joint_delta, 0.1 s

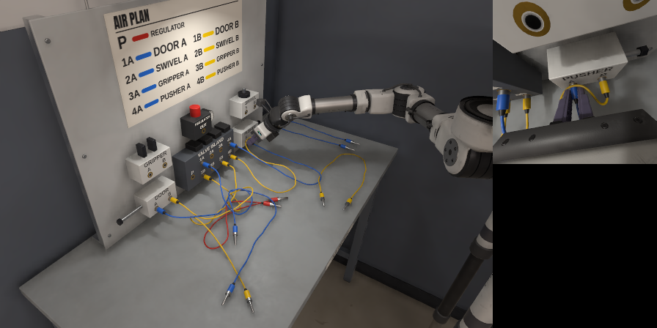R joints 60 84 -96 96 -124 53 46, 899 -109 910, 64 1 -77, 1 -100 -1, 12. Torso joints 682. Base. Camera 289 804 1576, 47 -67 -57, -82 -57 0

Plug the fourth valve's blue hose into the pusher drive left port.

R499496499495490492502488 B500500500
